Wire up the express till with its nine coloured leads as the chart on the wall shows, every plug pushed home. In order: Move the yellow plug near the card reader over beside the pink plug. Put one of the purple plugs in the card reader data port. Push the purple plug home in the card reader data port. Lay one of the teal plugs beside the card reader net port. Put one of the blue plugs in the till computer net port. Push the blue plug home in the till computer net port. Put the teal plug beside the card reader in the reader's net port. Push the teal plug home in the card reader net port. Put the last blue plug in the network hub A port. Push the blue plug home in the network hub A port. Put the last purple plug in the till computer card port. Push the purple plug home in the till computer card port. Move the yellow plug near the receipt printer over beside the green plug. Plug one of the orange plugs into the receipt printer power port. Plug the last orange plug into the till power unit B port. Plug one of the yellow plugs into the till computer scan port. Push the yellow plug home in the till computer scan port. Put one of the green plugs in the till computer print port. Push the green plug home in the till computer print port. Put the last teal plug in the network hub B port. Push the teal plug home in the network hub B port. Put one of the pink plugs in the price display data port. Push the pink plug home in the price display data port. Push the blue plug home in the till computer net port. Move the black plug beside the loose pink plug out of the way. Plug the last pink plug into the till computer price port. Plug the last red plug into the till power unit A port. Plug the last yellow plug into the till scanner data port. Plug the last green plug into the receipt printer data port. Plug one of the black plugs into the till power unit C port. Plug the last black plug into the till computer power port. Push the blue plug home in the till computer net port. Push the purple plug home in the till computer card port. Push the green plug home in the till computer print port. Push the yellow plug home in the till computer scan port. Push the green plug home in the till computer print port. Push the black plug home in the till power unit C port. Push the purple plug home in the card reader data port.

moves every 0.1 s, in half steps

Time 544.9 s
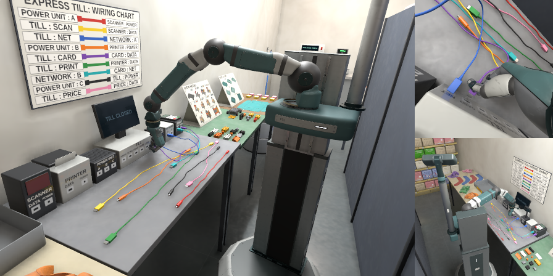C521 R438625533448580530570560461000t551549615i520542618m505537570e509509510

Rt490504501
Rt491504501i500502500
Rt492503501
Rt493502501i500498498
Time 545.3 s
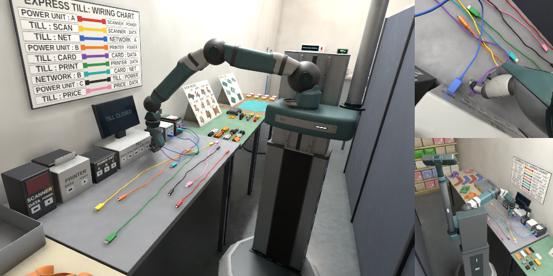C521 R438625533448580530570560461000t549549616i520547619m505537570e509509510

Rt494500502i500494497
Rt494499502i500493496
hold
hold
